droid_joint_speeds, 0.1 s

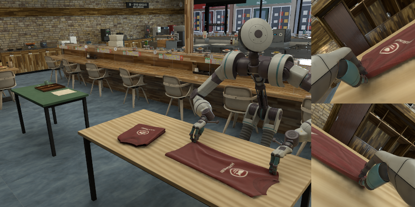R joints 19 49 -35 129 -25 -53 70, 562 -206 32, 47 2 -88, 88 2 47, 0, tips 23 50 153, 31 67 155, 4 58 153. L joints 9 67 -21 121 -22 -38 87, 588 393 30, 46 1 -89, -89 -2 -46, 0, tips 22 -44 154, 30 -63 155, 6 -65 154. Torso joints 450. Base. Camera 2020 899 909, -66 -69 -30, -71 70 -4

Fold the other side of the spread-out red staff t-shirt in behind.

[-0.07, 0.03, -0.01, 0.05, -0.07, -0.01, 0.06, 1.00, 0.000, 0.000, 0.000, 0.000, 0.000, 0.000, 0.000, 0.000, 0.000, -0.03, -0.01, 0.01, 0.01, -0.01, -0.04, 0.02, 1.00, 0.000, 0.000, 0.000, 0.000, 0.000, 0.000, 0.000, 0.000, 0.000, 0.003, 0.000, 0.000, 0.00]
